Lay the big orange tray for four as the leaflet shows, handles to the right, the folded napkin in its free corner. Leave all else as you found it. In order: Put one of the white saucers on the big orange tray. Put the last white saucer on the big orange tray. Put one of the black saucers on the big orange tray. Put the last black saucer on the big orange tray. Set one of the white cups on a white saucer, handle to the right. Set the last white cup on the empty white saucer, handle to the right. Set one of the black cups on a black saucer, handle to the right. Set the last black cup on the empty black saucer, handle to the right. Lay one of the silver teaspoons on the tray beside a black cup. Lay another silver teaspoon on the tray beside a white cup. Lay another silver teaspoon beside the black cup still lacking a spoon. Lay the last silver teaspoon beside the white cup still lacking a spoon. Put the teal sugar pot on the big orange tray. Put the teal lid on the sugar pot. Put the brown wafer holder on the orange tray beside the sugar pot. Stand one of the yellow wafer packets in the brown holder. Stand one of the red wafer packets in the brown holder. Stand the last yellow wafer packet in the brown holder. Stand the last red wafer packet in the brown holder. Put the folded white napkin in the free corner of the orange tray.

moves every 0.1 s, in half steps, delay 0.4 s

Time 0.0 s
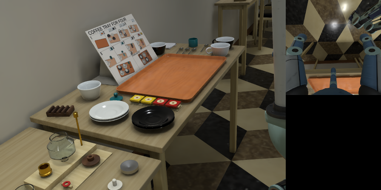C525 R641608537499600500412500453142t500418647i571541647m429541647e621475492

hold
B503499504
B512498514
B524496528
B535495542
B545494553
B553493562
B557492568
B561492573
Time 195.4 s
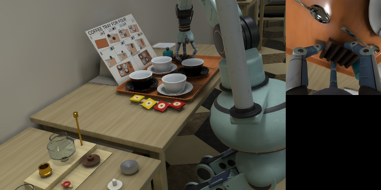C525 R542632638499600500413500550061t500465646i534520647m465521646e548519569

hold
R503502501
R504504503
R503506505500502500500
R501508502
R500508500
R500508500
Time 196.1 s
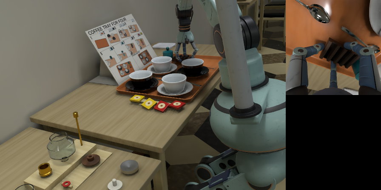C525 R542633639499600500413500550061t500465646i534520647m465521646e548519569

R500510500
R500510500
hold
R499500498
hold
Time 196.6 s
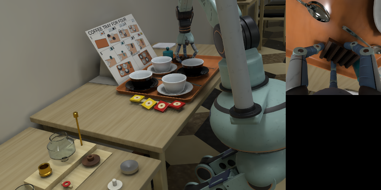C525 R542635639500600500414500550061t500465646i534520647m465521646e548520570

R500500500
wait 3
Rt500501500i493499499m507499499
R501500497t500501500i499500500m501500500
Rt500498500i502501500m498501500
R500500500t500495500i503502500m497502500
Rt500488500i508505500m492505500
Ri508504500
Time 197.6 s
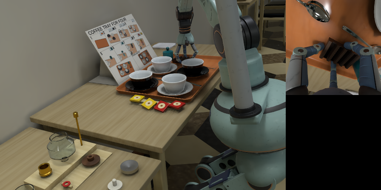C525 R542635639499600500414500550061t500465646i534520647m465521646e548521570

Ri504502500m497501500
Rt500497500
R500492500
R500474500
R500450500
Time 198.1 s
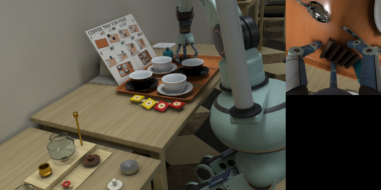C525 R542635639500600500414500550080t500454646i542525647m457525646e548521570

R500428500
R500416500
R500414500
R500428500
R501448502
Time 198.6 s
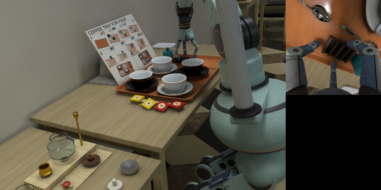C525 R542627639499600500414500550081t500452647i542525647m458524646e548518568

R501470502
R500488500
hold
hold
B500499500
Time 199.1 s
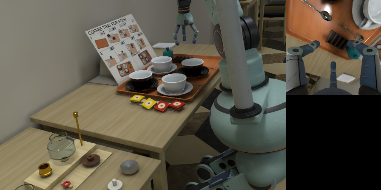C525 R542608639499600500413499550081t500452647i542525647m458524646e550509561

B498494500
B497487499
B495481499
B494476499
B493472498
B492468498
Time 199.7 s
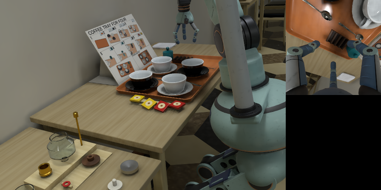C525 R543608640500600500413500550081t500452647i542525647m458524646e550509562

B491466498
B491466498
B492467498
B492468498
B493471498
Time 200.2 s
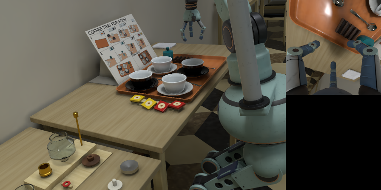C525 R555608651499600500414500551081t500452647i542525647m458524646e560509572

B494476499
B495482499
B496487499
B498494500
hold
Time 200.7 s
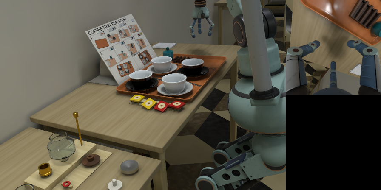C525 R567608664499600500414500551081t500452647i542525647m458524646e574509586

hold
hold
hold
hold
hold
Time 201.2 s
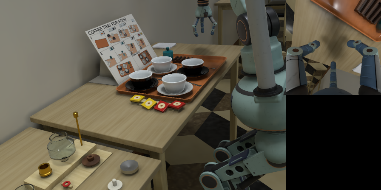C525 R572608668499600500414500551081t500452647i542525647m458524646e578509590

Rt500491500i495497500m505497500
Ri498498501m502499501
Rt500491499i498498501m502499501
Rt500493499i498499501m502499501
Rt500495500i498499501m502499501
Ri497499501m502499501
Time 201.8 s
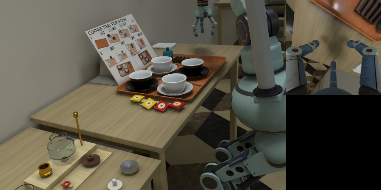C525 R572608668499600500414500551081t500448647i540523647m460523646e578509590

Rt500498500m502499501
Rt500497500i498499501m502499501
Ri498498501m502499501
Ri498498501m502499501
Rt500498500i498499501m502499501
Ri497499501m502499501
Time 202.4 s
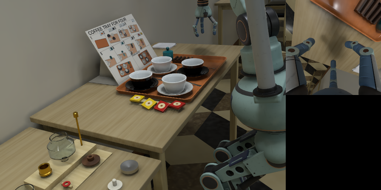C525 R572608668499600500414500551082t500438646i537521649m463521648e578509590

R498500496i497498501m503499501
R487500482496496500500t500498500i496498500m503498500
R472500460491492500500i496497500m504498500
R455500435485488501500i495497500m504498500
R442500419482484500500t500499501m504498500
R433500410479480499500i495498500m504498500
R431500405477478498500t500499500i495497499m504498500
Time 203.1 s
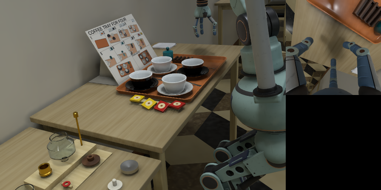C525 R570608665499600498413501550078t500434646i532518650m467519650e577508589

R430500403477476498500i495497499m504498500
R428502399477474498500i495497499m504497500
R428500399477474498500i496498499m504497499
R428500399477472498500i496498499m504497499
R426500400478470500500i496498499m504497499
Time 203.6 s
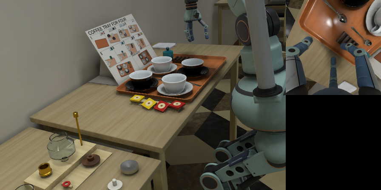C525 R553608641502598480406509533070t500432647i525515650m473516650e570504582

R428502399479470499500m504498500
R428502399479468497500i497498500m504498500
R426502400479466497500i497498499m504498499
R427502402481466498500i496498500m505497499
R426502400482466500500i496498499m505497499
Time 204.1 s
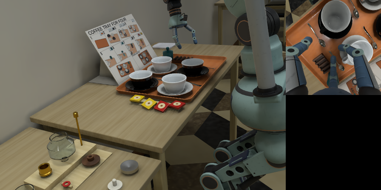C525 R533608613512592463401515504061t500432646i520511649m478512649e560502574

R427502398484464499500i496498499m504498499
R428502399484464499500i496497499m504498499
R428502399484464499500i496498499m505498498
R425500399487464500500i497498499m504498499
R427502398487466502500
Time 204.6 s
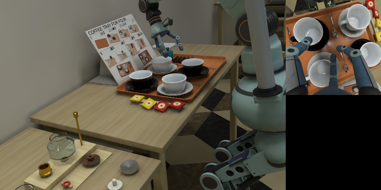C525 R514608585528584454406515469052t500432646i515509648m485509648e548504566

R430502399487466502500
R429502397488466504500
R427504398491468504500
R428510399491468504500
R432520402490470503500
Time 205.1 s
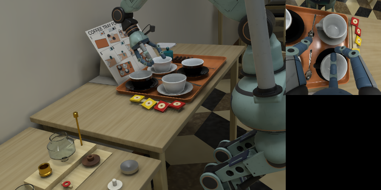C525 R495608557545579457423510437045t500432646i511506647m490506647e534510556

R442542415491476500500
R453560432493482499500
R470562457495490498500
R487550482496496497500
R496528497
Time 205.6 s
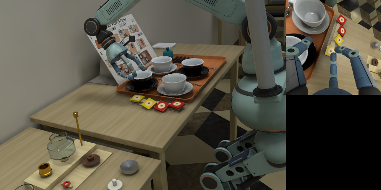C525 R476611530555576466446502416045t500432646i510506647m490506647e519522542

hold
hold
hold
hold
R504514503500502500500
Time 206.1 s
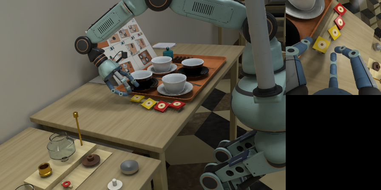C525 R470623522559574468452500412045t500432646i510506647m490506647e510538536

R505530506
R504538504500502500500
R501538502
R500532500
R500524500
R500514500t500499500
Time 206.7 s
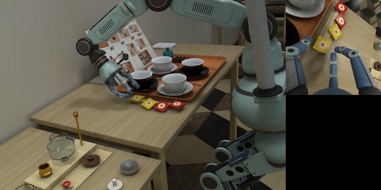C525 R471626522559574467451500413045t500432646i510506647m490506647e510539537

R501504502
Rt500499500
hold
hold
Rt500498500
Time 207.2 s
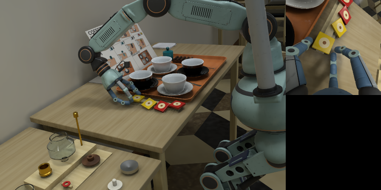C525 R471634522558574467451500413044t500433647i510506647m490506647e508543537

hold
Rt500498500
Rt500507501i498499500m501499500
hold
hold
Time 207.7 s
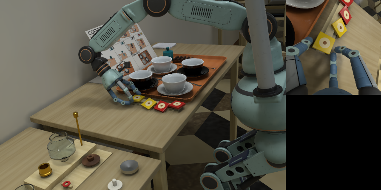C525 R471634523558574467451500413045t500433647i510506647m490506647e508543537

hold
hold
hold
hold
hold
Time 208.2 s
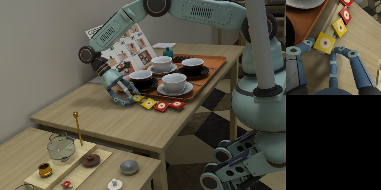C525 R471634523558574467451500413039t500439648i509505647m491505647e508543537

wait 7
Rt500507500
hold
Rt500507500
Rt500507500m501499500
Rt500507500m501497499
Rt500508500m502496499
Rt500508500i500499500m502495498
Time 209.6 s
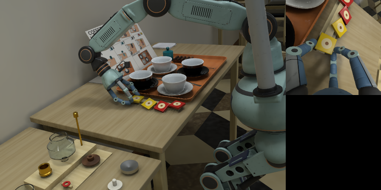C525 R471634523558574467451500413035t500444648i509505647m491506647e508543537

Ri500498500
Rt500508500i500497500m502496499
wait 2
R500478500501500502500
R502450504502506504500
R512424523505528502500
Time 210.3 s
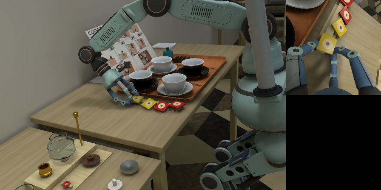C525 R471634523558574467451500413033t500448648i509505647m491507648e508543537

R523416542507552496500
R525434550506562490500
R525462550506564486500
R524478548505564484500
R526480548505564482500
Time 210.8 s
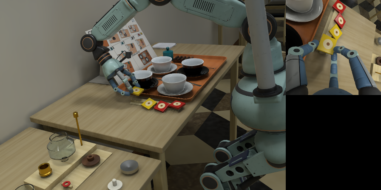C525 R473622526552576461439502421033t500449648i509504647m491508648e513533539

R526484548503564479500
R526490548501564475500
R526494548500564473500
R526496548500566473500
R527496549498566474500
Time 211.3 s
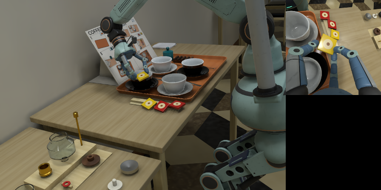C525 R479612539532572439406517471033t500449648i509504647m491508648e525519552

R527496549496566473500
R527498547495566471500
R527498547495566471500
R527498547490566471500
R527498547488566470500
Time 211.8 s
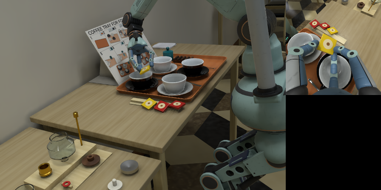C525 R485610552506566425414541530033t500449648i509503647m491508648e535513562

R526498548488564470500
R525496546489564472500
R527496545485564474500
R527498545482564473500
R525498546480564474500
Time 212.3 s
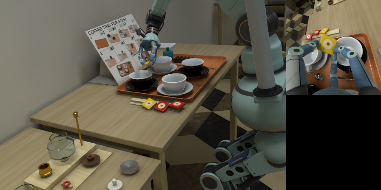C525 R492610565476562425462565566033t500449648i509503647m490508648e545508568

R525498546480564474500
R527496545480562477500
R526496543479560479500
R524498544477560480500
R524498544475560481500
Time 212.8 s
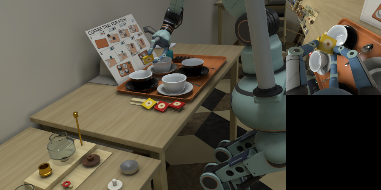C525 R497609577451560437515577562033t500449648i509503647m490508648e555503571

R524498544476558483500
R524496544475558486500
R524496544474558488500
R524498544474558488500
R522498545472556489500
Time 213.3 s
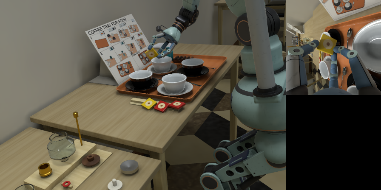C525 R504608591431560460559579516033t500449648i509503647m490508648e563499571

R521496543472554494500
R521498543473554495500
R522498545473554495500
R522498545471552496500
R522498545473552500500
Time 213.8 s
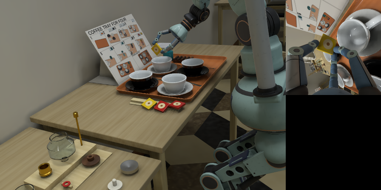C525 R511607604422561485561569461033t500449648i509503647m490508648e568496570

R522498545474552502500
R522498545472552503500
R522502545470552503500
R522506545471550505500
R522508545472550507500
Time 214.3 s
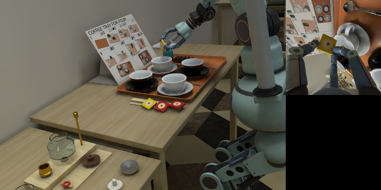C525 R517607617421561509531551420033t500449648i509503647m490508648e571494569

R523512547470552508500
R525532555463560511500
R527552558459562511500
R518558540470542506500
R507548514485518501500
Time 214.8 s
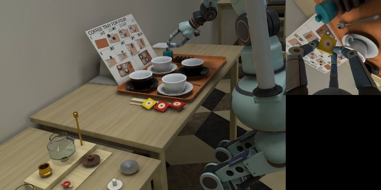C525 R524608631427562528485526405033t500449648i509503647m490508648e572494570

R501526502
hold
R500500500500500500500
hold
hold
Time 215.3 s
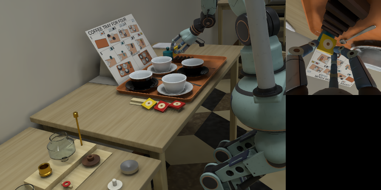C525 R529621641435567537450499413033t500449648i509503647m490508648e571501579

R502500499496498497500
R505502502493496495500
R510502506489496492500
R510502506489494492500
R511504504489494492500
R508506503493496495500
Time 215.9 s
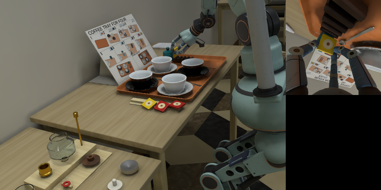C525 R529621641436568535451498413033t500449648i509503647m490508648e570502580

R504508503
R501510502499500498500
R500510500
R500510500
R500510500
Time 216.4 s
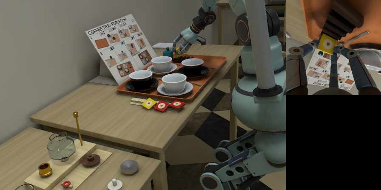C525 R531622642438574526454494411033t500449648i509503647m490508648e572502580

R500510500
R499510498
R500510500
R500510500
R500510500
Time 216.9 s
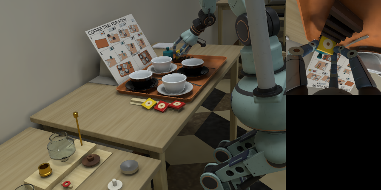C525 R531625642439575526454494411033t500449648i509503647m490508648e571503582

R500508500i499502500
R500506500
R500504500
hold
hold
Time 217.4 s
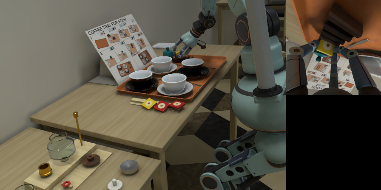C525 R531628642439575526454494411032t500450648i509503647m491508648e571505584

Rt500494500i502501500m497498500
hold
Rt500494500m497498500
Rt500494500m497498500
Rt500494500m498499500
Rt500494499
Rt500494499m501501499
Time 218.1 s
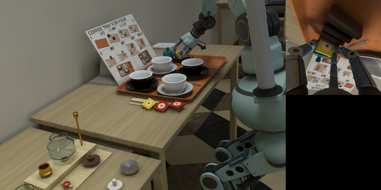C525 R531629642439575527454494411036t500446648i509506647m489507648e571506584

Rt500494499m502500499
Rt500495499m503500499
Rt500496500m502499499
Rt500497500m502499499
Rt500497500
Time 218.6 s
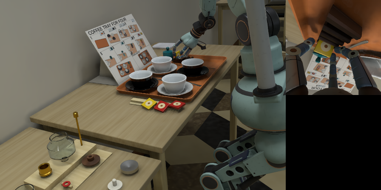C525 R531629642439575526454494411043t500437648i510506647m487506648e571506584

Rt500497500
Rt500497500
Rt500497500
R498496496
R497490495
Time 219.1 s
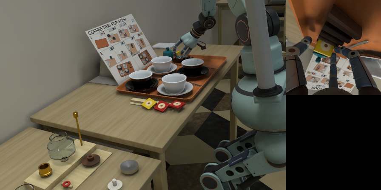C525 R531629642439575526454494411046t500430647i510506647m489506647e571506584

R498476496503500501500t500502500
R499460494507496501500
R497456477512480496500
R495462453514462488500t500502500
R491472428517438480500t500502500
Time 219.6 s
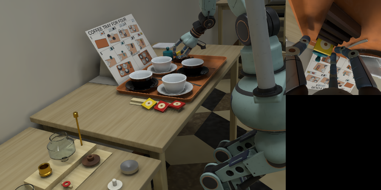C525 R531628641439575526454494411048t500427647i510506647m490506647e571505583

R488480408522418476500t500502500
R488488399521408474500
R487490397522402473500
R485490398523396475500
R486492400522396476500
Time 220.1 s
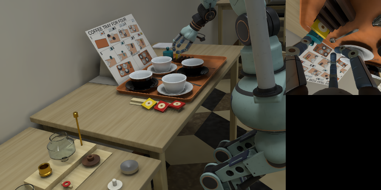C525 R530618631439577518481508402046t500430647i510506647m490506647e572497573

R488494417517412480500
R491494437512430488500
R492496448511438490500
R490496449511440490500
R491496446511440490500
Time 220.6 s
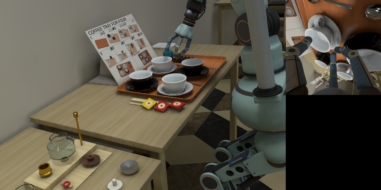C525 R527615602458590487568522431045t500431647i510506647m490506647e569490560

R491496446509438491500
R491496446509436491500
R490496447511436490500
R490494447510436493500
R491494446510434493500
